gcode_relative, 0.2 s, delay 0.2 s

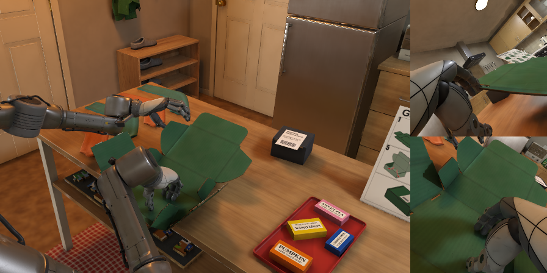R 604 -27 20, 0 15 -99, 100 9 1, 51, tips 13 17 134, 25 84 135, 7 84 136, -11 85 131. L 878 153 91, 45 -62 -65, -38 52 -76, 63, tips 12 -11 134, 25 -90 135, 6 -91 135, -11 -91 131. Base. Camera 65 -634 700, 67 55 -50, 65 -76 3

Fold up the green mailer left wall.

T1 G91 G1 X0.0 Y0.0 Z0.0 A0.0 B0.0 C0.0 S56.0
T2 G91 G1 X-22.3 Y-0.8 Z33.8 A-4.1 B-2.9 C-4.8 S63.2
